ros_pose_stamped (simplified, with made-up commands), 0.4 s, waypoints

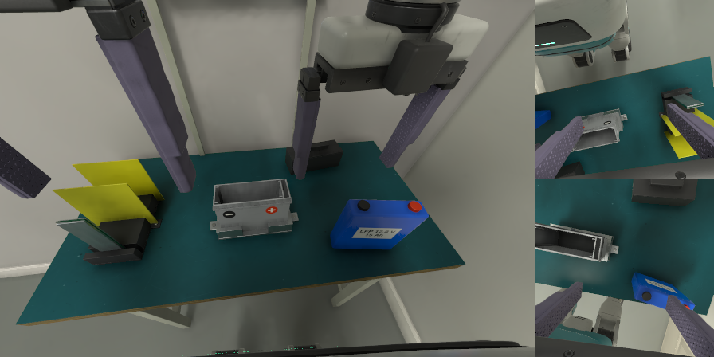R 352 -127 242, 0 0 -100, 13 -99 0, 128. L 274 136 311, 0 0 -100, 0 100 0, 128. Base. Camera 148 -3 445, 66 -3 -75, -5 -100 0
right_pose: {position: {x: 0.3518, y: -0.1270, z: 0.2422}, orientation: {x: -0.998, y: -0.063, z: 0.000, w: 0.000}}
right_gripper: {position: 0.1280}
left_pose: {position: {x: 0.2736, y: 0.1359, z: 0.3109}, orientation: {x: 0.000, y: 1.000, z: -0.002, w: 0.000}}
left_gripper: {position: 0.1280}
base: {forward: 0.0000, left: 0.0000, turn_left: 0.000}

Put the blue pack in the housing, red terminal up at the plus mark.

right_pose: {position: {x: 0.3445, y: -0.1632, z: 0.2252}, orientation: {x: -0.951, y: -0.310, z: -0.001, w: 0.002}}
right_gripper: {position: 0.0711}
left_pose: {position: {x: 0.2734, y: 0.1356, z: 0.3110}, orientation: {x: 0.000, y: 1.000, z: -0.001, w: 0.000}}
